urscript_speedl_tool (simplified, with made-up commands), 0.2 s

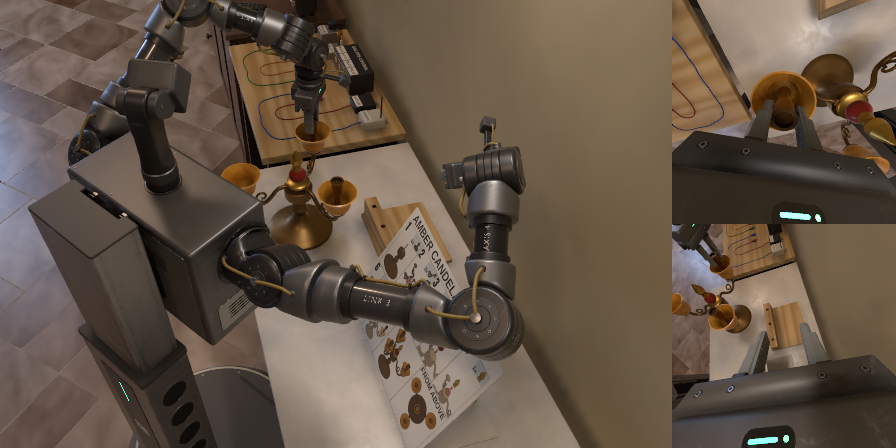R 238 839 949, -16 67 73, 98 0 21, 44. L -69 975 1291, 0 100 0, -27 0 -96, 31. Base. Camera 1215, -1 72 69, 100 1 0

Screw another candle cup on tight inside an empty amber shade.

right: speedl(in_tool([0.000, 0.000, 0.000, 0.00, 0.00, 0.00]), a=5)
right: rq_move(154)
left: speedl(in_tool([0.000, -0.002, 0.001, -0.01, 0.01, 1.93]), a=5)
left: rq_move(255)
set_base([0.000, 0.000, 0.00])
